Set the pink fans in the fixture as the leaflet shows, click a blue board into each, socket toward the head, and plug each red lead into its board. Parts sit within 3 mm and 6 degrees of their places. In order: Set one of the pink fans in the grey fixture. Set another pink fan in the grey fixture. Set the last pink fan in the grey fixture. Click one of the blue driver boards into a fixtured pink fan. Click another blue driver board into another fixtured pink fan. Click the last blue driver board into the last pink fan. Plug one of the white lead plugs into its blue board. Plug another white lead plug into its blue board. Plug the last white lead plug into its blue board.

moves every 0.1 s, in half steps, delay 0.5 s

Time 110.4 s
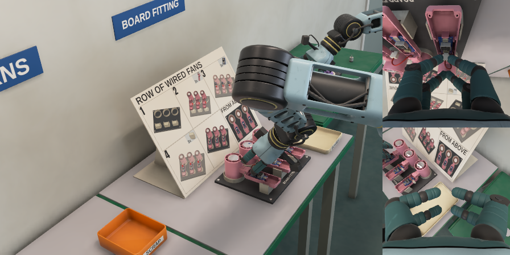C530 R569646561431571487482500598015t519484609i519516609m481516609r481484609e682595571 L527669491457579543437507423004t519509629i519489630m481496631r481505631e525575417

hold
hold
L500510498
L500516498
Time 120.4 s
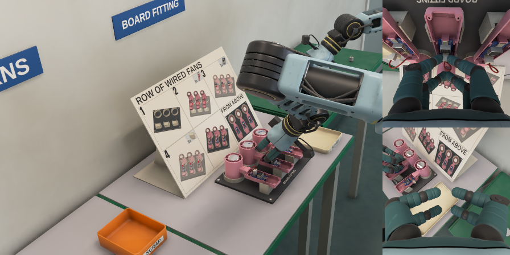C530 R569646561431571488482500598015t519484609i519516609m481516609r481484609e682595572 L538671506456579542438507422004t518508629i519488631m481496629r481504629e528579434

L498502498
L500498498
L500498498
hold
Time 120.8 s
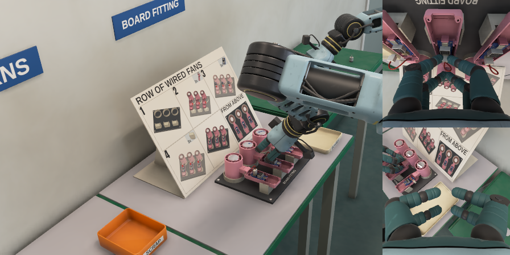C530 R569646561431571488482500598015t519484609i519516609m481516609r481484609e682595572 L538671506456579542438507422004t518508629i519488631m481496629r481504629e528579434

hold
Li500548454m500542457r500458457
Lt500476485i500541469m500534472r500466472
Lt500493497i500518491m500511493r500490493
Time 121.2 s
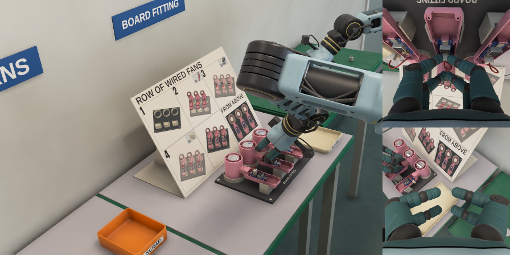C530 R569646561431571487482500598015t519484609i519516609m481516609r481484609e682595572 L538671506456580542438507422004t519508629i519488631m481496629r481504629e528579434

Lt500507502i500498499m500490501r500510501
Lt500509502i500495500m500488502r500512502
Lt500508502i500495500m500489502
Lt500508502i500495500
Lt500508502r500503500
L499500496t500508502i500496501
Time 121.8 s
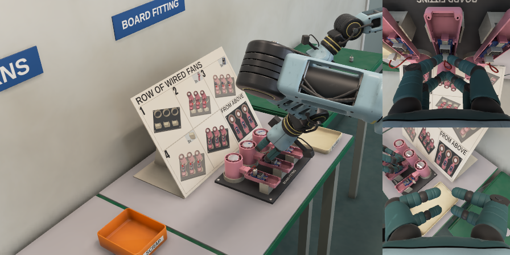C530 R569646561431571487482500598015t519484609i519516609m481516609r481484609e683595571 L538671506456580542438507422006t519510629i519487631m481495629r481506629e528579434

L501492494t500508502i500500501
L506484491t500508502i500501500
L518478481i500502500
L533474478t500499500
